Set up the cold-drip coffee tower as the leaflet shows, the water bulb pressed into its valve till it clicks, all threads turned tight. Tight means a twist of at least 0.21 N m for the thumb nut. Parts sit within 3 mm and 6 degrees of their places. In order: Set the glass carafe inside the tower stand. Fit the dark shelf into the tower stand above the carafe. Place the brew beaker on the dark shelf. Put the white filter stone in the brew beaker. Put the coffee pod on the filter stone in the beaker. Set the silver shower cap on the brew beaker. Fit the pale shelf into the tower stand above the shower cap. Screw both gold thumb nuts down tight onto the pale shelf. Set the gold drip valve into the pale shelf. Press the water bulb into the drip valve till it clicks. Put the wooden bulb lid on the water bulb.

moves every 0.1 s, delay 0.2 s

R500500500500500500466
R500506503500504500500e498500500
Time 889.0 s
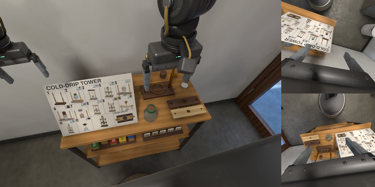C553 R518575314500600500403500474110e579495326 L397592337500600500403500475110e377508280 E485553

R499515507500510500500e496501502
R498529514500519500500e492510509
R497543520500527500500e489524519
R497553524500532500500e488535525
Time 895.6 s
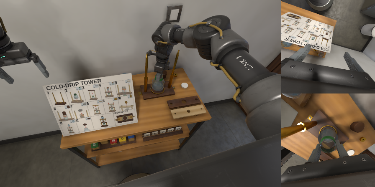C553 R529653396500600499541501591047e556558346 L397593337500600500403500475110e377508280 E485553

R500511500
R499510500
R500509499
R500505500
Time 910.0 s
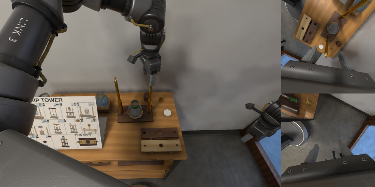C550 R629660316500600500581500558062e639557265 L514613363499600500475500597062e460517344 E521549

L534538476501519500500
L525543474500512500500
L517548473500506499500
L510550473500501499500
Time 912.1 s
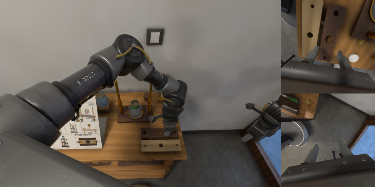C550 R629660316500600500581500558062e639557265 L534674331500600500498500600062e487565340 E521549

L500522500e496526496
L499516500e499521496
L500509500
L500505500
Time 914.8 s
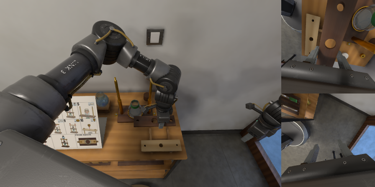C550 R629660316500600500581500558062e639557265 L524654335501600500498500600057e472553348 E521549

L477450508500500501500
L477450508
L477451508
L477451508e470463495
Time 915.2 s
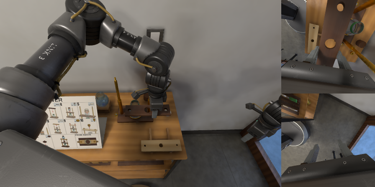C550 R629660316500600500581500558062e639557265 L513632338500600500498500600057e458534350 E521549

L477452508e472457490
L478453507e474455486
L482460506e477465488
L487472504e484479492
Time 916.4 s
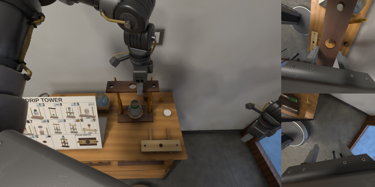C550 R629660316500600500581500558062e639557265 L499602344500600500498500600057e441512344 E521549

L500500520
L499500530
L499501536
L499503535
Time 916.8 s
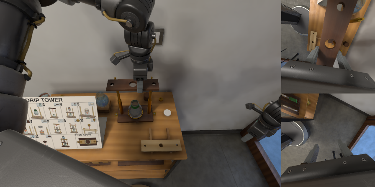C550 R629660316500600500581500558062e639557265 L499602349500600500499500600057e441513345 E521549

L499504530
L499505522
L500506516
L500509509e503503501
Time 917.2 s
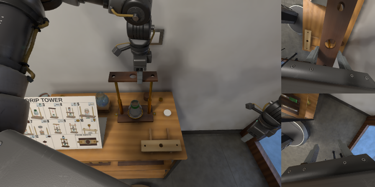C550 R629660316500600500581500558062e639557265 L499603362500600500499500600057e443516346 E521549

L500511503
L500513500
L499514499
L499514499
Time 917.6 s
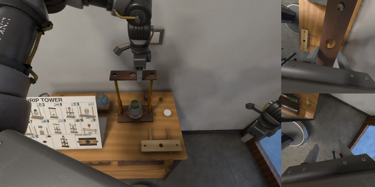C550 R629660316500600500581500558062e639557265 L499606365500600500498500600057e444517346 E521549

L500513500
L500511500
L500509500
hold
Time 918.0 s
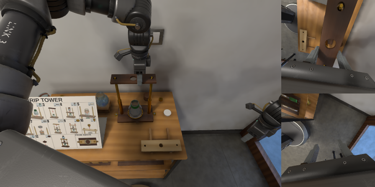C550 R629660316500600500581500558062e639557265 L499612365500600500498500600057e444520348 E521549

hold
L500500499
hold
hold
L500509500
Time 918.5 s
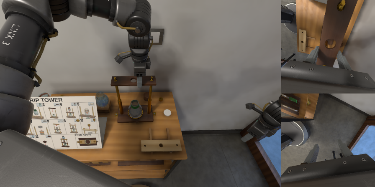C550 R629660316500600500581500558062e639557265 L499615365500600500498500600057e444522348 E521549

L500521500
L500532500
L500537501
L500540500e504525506
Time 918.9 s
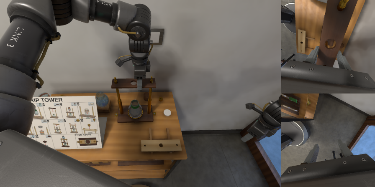C550 R629660316500600500581500558062e639557265 L499620365500600500498500600057e445525349 E521549

L499540500e506524505
L500539499e506524504
L500538499e507525503
L500532500
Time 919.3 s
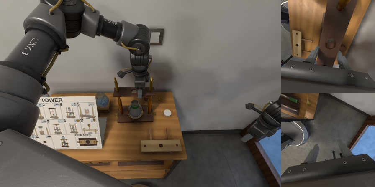C550 R629660316500600500581500558062e639557265 L499636365500600500498500600057e447535351 E521549

L500525500
L500517500
L499512499
hold
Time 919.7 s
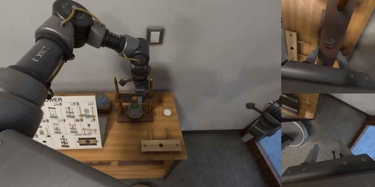C550 R629659316500600500581500558062e639556265 L499649365500600500498500600057e450545352 E521549

L500502500
hold
hold
L500501500500499500523
hold
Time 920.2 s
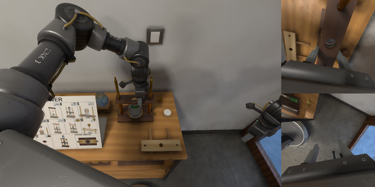C550 R629659316500600500581500558062e639556265 L499650365500600500498500600057e450546353 E521549

hold
L500501500500500500500
hold
hold
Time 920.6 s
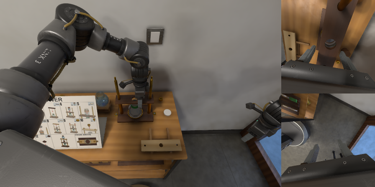C550 R629659316500600500581500558062e639556265 L499650365500600500498500600080e450546353 E521549

L500498500
L500492500
L500485500
L498479498500497500500
L496477496500493500500
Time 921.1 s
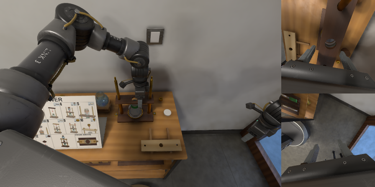C550 R629659316500600500581500558062e639556265 L499649365500600500498500600080e450545353 E521549

L492473494500489500500
L487470493500488500500
L479464495500491500500e475473496
L470460499
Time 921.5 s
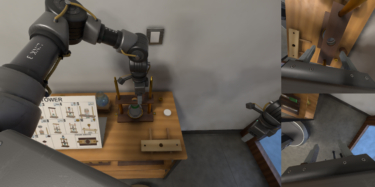C550 R629659316500600500581500558062e639556265 L497639363500600500487500599080e443538352 E521549

L461462502499502500500
L454468503499507500500
L449480504499509500500
L445490506500508500500e452491487
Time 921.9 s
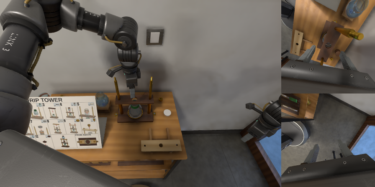C550 R629660316500600500581500558062e638557265 L487626363500600501483500598080e432529350 E521549

L444499509500507501500
L444504512500505501500
L445508513500503500500
L445510513500502500500
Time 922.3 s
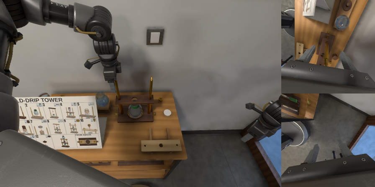C550 R629660316500600500581500558062e639557265 L465620366500600500494500600080e413526345 E521549

L446511510500502500500
L445512508e464517484
L444513506500501501500
L444514505
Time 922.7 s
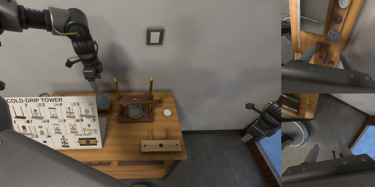C550 R629660316500600500581500558062e639557265 L443624371501600500498500600080e397530339 E521549

L445514505
L445514505
L444514504
L445514504
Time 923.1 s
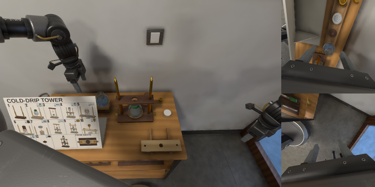C550 R629660316500600500581500558062e639557265 L418630374500600500499500600080e380538330 E521549

L445514504
L445514504e483518485
L446515505
L445516505
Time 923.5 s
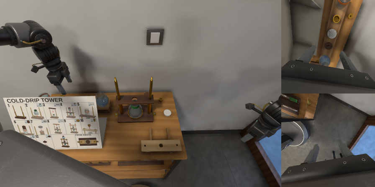C550 R629660316500600500581500558062e639557265 L396636376500600500499500600080e372544324 E521549

L445516505
L446517505e498516500
L448517505e502518504
L451517505
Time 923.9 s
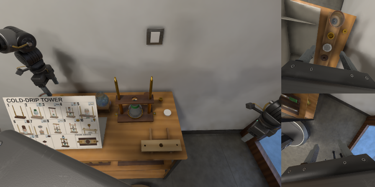C550 R629659316500600500581500558062e639556265 L374642378500600499499501600080e370549322 E521549

L464512505
L477507503
L489503502
L495501501
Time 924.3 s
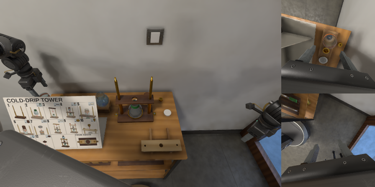C550 R629659316500600500581500558062e639557265 L357648380500600499499501600080e373554325 E521549

hold
L500500500500499500500
hold
hold
